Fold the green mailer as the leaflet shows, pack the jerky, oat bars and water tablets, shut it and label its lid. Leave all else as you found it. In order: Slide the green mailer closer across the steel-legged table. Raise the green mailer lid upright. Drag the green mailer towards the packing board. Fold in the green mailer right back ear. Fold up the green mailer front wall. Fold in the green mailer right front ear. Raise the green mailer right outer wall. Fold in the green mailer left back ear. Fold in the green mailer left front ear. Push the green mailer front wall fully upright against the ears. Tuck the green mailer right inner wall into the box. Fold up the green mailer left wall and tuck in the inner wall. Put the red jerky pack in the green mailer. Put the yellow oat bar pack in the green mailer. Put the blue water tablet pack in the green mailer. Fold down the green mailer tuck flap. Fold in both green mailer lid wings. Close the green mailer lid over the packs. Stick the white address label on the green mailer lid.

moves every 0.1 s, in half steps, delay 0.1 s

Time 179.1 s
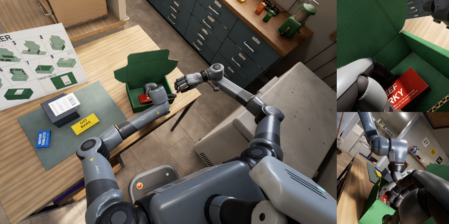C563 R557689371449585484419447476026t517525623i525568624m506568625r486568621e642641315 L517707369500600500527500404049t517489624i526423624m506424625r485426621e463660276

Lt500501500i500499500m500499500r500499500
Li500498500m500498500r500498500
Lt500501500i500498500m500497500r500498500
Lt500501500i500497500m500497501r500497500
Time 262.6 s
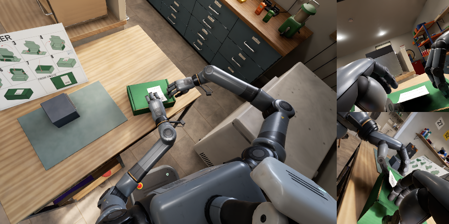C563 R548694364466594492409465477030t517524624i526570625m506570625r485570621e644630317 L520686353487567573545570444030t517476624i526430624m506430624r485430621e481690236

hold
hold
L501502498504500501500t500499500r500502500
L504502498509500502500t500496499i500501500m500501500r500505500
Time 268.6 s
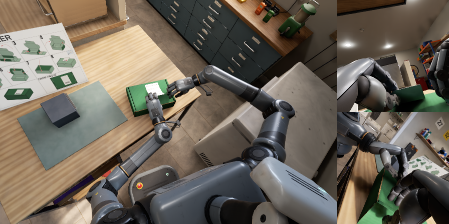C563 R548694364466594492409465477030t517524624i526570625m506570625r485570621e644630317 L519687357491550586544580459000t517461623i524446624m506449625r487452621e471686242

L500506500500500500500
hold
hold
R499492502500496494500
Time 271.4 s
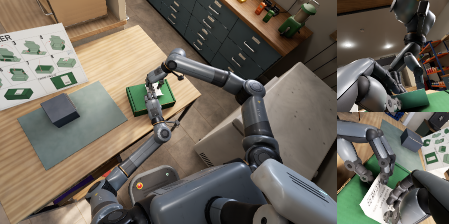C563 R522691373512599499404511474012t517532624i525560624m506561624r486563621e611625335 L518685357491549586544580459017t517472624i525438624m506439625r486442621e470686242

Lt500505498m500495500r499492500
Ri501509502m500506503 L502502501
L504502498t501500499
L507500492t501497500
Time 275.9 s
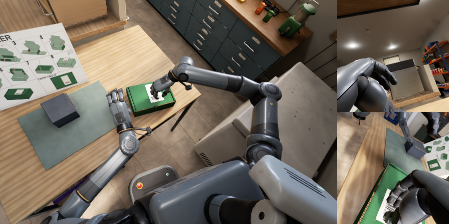C563 R530685360505600498403505475021t517529624i525566625m506567626r486565621e627621329 L482664339491550586544580459050t516487624i527420625m506420625r484420621e442671217

R576446516499502513500t500484500i501514500m500513499r499512500
R610450529500502516500i501510500r499511500e579466449
R627456534498504514500e576464444
R624460534499504513500e563464443
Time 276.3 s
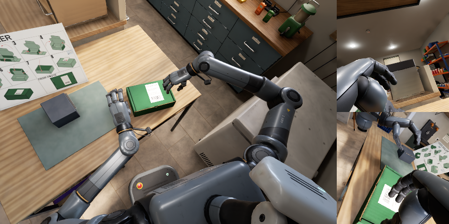C563 R551674365494600498403494477049t517514624i527580625m506579625r485579621e643614319 L482663339491550586544580459050t516487624i527420625m506420625r484420621e442670217

R592472525499502507500e539478462
R555482516499502504500e522488474
R525494508
hold
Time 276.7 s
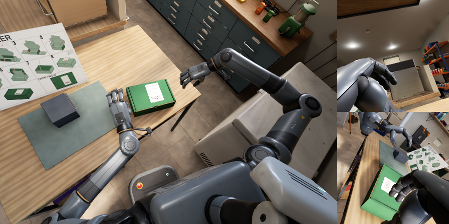C563 R565670369490599498403489479050t517513624i527580625m506580625r484580621e649610313 L482664339491550586544580459050t516487624i527420625m506420625r484420621e442671217

hold
hold
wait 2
L501498498
L501498496
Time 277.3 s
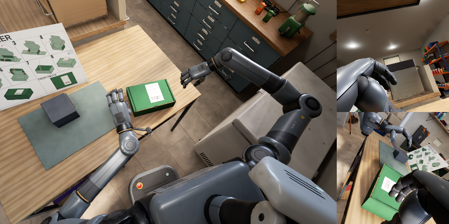C563 R565670369490599497403490479050t517513624i527580625m506580625r484580621e649610313 L482663339491550586544580459050t516487624i527420625m506420625r484420621e442671217

L502498494
hold
hold
hold
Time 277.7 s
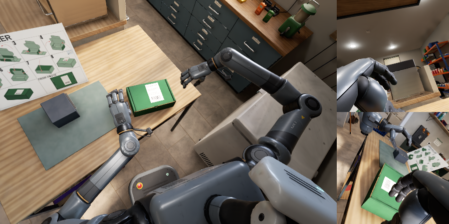C563 R565670369490599497403490479050t517513624i527580625m506580625r484580621e649610313 L482663338491550586544580459050t516487624i527420625m506420625r484420621e442671217

hold
hold
hold
hold
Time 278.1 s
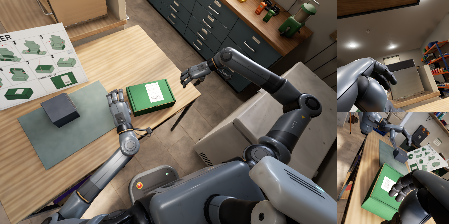C563 R565670369490599497403490479050t517513624i527580625m506580625r484580621e649610313 L482663338491550586544580459050t516487624i527420625m506420625r484420621e442671217

hold
hold
hold
hold
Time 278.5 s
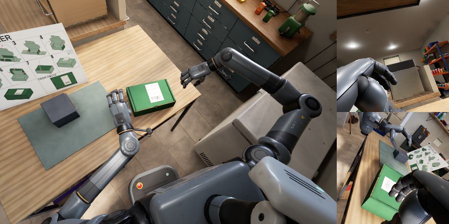C563 R565670369490599497403490479050t517513624i527580625m506580625r484580621e649610313 L482663338491550586544580459050t516487624i527420625m506420625r484420621e442671217

done
